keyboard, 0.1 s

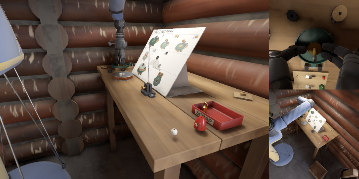R -102 204 1043, -2 100 -1, -34 0 94, 44, tips 0 -34 159, 15 33 161, -15 33 161. Base. Camera 1083, 0 36 93, 100 0 0

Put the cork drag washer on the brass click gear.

> r5 w1
